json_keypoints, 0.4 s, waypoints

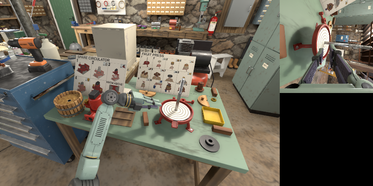R 723 141 139, 56 -74 -38, 22 -30 93, 18. Base. Camera 237 33 564, 75 31 -58, 38 -92 0
{"arm": {"points": [656.3, 230.2, 184.5, 719.1, 147.1, 122.0, 727.6, 135.8, 156.9]}, "base": [0.0, 0.0, 0.000]}

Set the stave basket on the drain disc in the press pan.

{"arm": {"points": [655.2, 348.2, 276.6, 698.6, 303.3, 172.4, 717.8, 281.7, 196.5]}}
